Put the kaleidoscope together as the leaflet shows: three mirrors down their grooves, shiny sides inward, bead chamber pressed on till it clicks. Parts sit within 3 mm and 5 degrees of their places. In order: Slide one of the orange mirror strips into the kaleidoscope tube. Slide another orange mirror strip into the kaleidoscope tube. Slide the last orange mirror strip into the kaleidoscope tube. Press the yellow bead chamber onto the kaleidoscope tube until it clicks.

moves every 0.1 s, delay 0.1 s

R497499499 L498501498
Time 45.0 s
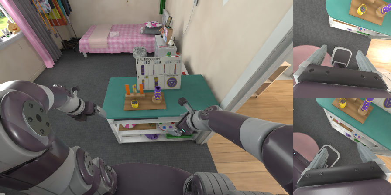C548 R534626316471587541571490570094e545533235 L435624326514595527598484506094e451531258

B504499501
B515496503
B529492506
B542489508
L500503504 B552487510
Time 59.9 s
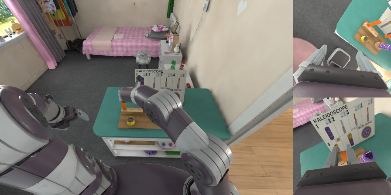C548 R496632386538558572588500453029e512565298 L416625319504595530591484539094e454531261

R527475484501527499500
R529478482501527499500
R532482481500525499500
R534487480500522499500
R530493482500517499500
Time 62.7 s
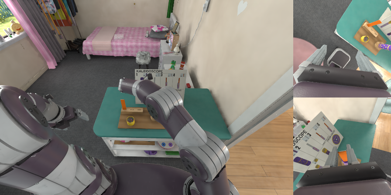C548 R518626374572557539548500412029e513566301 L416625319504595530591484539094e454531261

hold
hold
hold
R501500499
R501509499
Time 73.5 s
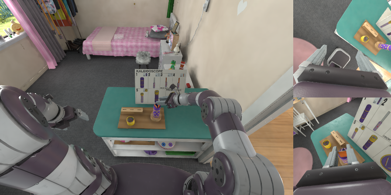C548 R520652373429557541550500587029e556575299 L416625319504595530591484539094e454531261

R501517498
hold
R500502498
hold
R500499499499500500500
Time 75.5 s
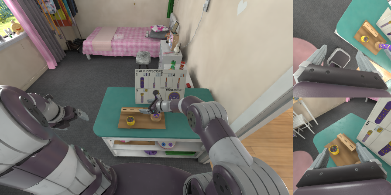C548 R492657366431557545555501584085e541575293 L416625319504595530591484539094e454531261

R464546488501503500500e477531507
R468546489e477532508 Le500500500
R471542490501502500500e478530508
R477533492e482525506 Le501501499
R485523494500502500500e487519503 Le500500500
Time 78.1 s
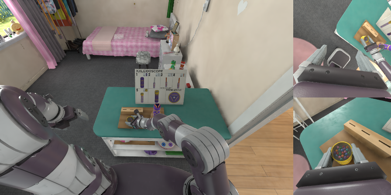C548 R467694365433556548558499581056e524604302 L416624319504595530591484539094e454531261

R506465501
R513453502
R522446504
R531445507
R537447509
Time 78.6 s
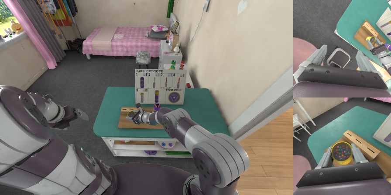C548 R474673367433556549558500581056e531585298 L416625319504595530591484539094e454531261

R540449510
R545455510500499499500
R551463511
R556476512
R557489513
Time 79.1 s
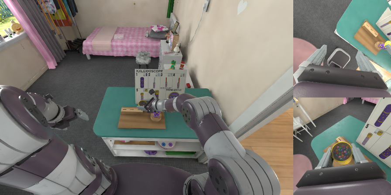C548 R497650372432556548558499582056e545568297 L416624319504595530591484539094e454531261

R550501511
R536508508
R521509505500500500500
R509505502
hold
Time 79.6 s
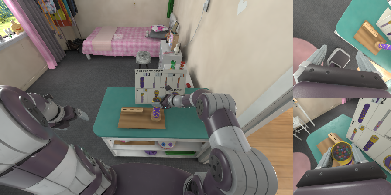C548 R515652376432556548557500582056e552570301 L416624319504595530591484539094e454531261

hold
hold
R500500498
R501503498
R501505499
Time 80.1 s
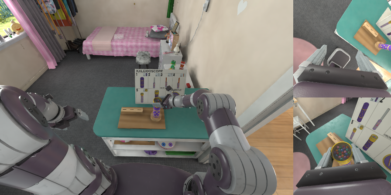C548 R516652376432556548557500582056e552571301 L416624319504595530591484539094e454531261

R501505499
R501505499
R501504499
R500505499
R500505499
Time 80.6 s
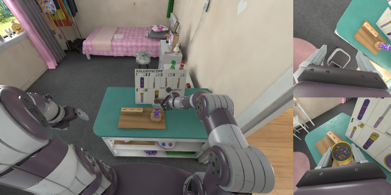C548 R516656376432556548557500582056e553573302 L416624319504595530591484539094e454531261

R500505499
R501505499
R501505499
R500505499
R500505499
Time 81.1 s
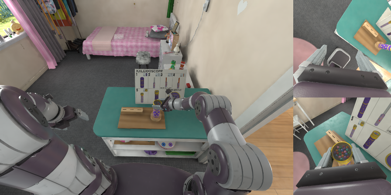C548 R516659376432556548557500582056e553575303 L416624319504595530591484539094e454531261

R500505498
R500506498
R500507499
R500508499
hold
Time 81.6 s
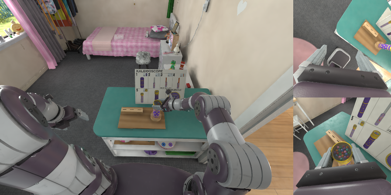C548 R516659377432556548557500582056e553576304 L416624319504595530591484539094e454531262

hold
hold
R500505499
R500501499
R500498499
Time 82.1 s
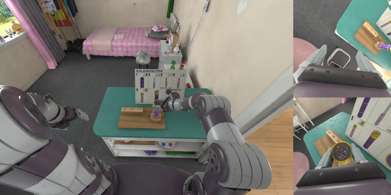C548 R516659376432556548557500582056e553575303 L416624319504595530591484539094e454531261

R500496499
R500495499
hold
hold
hold
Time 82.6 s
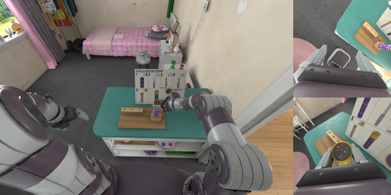C548 R516658376432556548557500582056e553574303 L416624319504595530591484539094e454531261

R500501499
R500504499
hold
hold
R501500498500500500538
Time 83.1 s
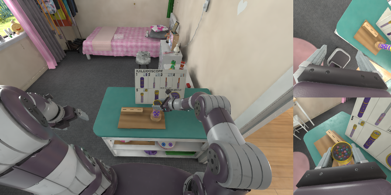C548 R516659376432556548557500582056e553575303 L416624319504595530591484539094e454531261

hold
R500500499
hold
R501498499
R508493495
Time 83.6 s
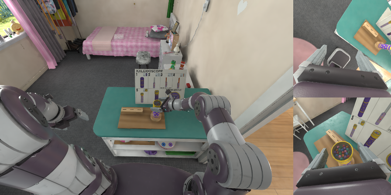C548 R516659376432556548557500582094e553575303 L416624319504595530591484539094e454531261

R515487489
R523481483
R528476480
R530474479
R529475479
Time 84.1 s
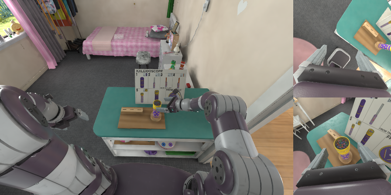C548 R527650368432556548558500582094e558566295 L416624319504595530591484539094e454531261

R525479482
R518484487
R510492493
hold
hold
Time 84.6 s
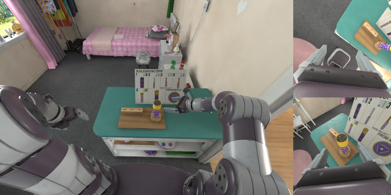C548 R535643363432556548557500582094e561561290 L416624319504595530591484539094e454531261

R500499499
hold
hold
hold
hold
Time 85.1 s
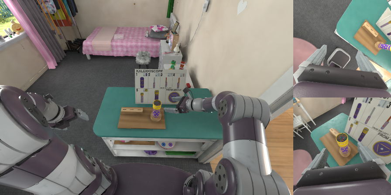C548 R535643363432556548557500582094e561561290 L416624319504595530591484539094e454531261

hold
hold
hold
hold
hold
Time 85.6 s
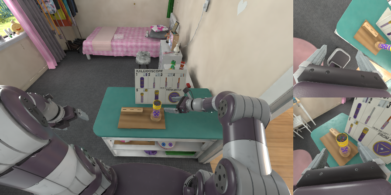C548 R535643363432556548557500582094e561561289 L416624319504595530591484539094e454531261

done
